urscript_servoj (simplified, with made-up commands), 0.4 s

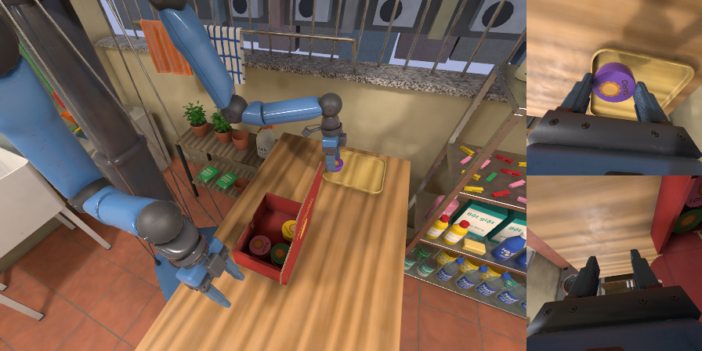R joints 6 -11 125 3 -85 -6, 464 -246 1035, 50 0 -87, 0 100 0, 50. L joints 13 16 87 3 -91 -13, 574 319 974, 22 0 -98, 0 100 0, 65. Torso joints 830. Base. Camera 631 -379 1574, -32 63 -71, 91 41 -5
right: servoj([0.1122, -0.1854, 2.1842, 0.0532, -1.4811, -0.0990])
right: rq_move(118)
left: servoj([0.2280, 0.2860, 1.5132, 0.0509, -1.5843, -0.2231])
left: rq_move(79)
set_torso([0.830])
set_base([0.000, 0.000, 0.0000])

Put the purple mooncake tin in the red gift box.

right: servoj([0.1113, -0.1842, 2.1828, 0.0526, -1.4812, -0.0983])
left: servoj([0.1089, 0.0906, 1.8738, 0.0244, -1.7300, -0.1034])
left: rq_move(98)
